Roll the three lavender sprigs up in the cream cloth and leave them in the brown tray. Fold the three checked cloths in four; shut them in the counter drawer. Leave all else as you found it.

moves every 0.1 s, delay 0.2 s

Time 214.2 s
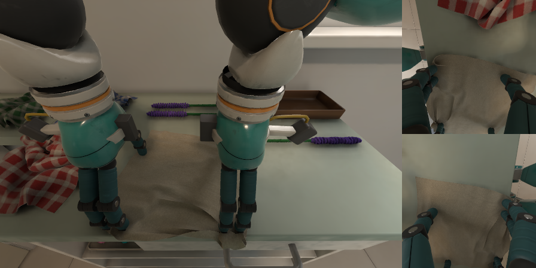C542 R511558285500600502499502400118t500433646i512567647m488568647e585482284 L470558288500600502501498600116t500567645i512435647m488434647e408458284 E500542

R500501496501500500500t500504500i500491500m500494500 L500500496t500495500i500505500m500504500
R500502496t500509499i500490499m500490499 L500500496t500497500i500505500m500505500
R500502496t500503500i500501500m500501500 L500500496t500496500i500505500m500505500
R500501497t500502501i500498501m500497501 L500500497t500492500i500505500m500505500
R500501498t500498499i500495500m500495500 L500500498t500495500i500505500m500505500
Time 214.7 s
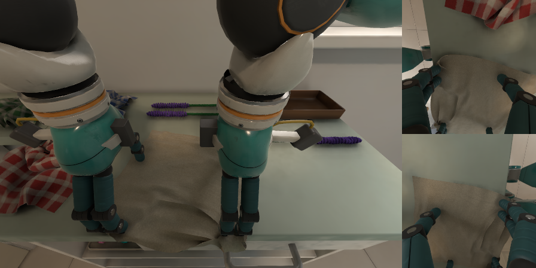C542 R511558283500600502499502400104t500440646i512561646m488561647e585483284 L470557285500600502502498600103t500562645i512442647m488441647e408458284 E500542

R500502498500500500500t500507499i500489500m500489500 L500501499i500504500m500505500
R500502499499500500500t500500499i500498500m500498500 L500501499498500500500t500499500i500504500m500505500
R500502500497500500500i500499500m500499500 L500501499497500500500t500498500m500503500
R500503500497500500500t500501500i500497500m500497500 L500501500496500500500t500501500i500501500m500501500
R500502499498500500500 L500501500t500497500i500504500m500503500
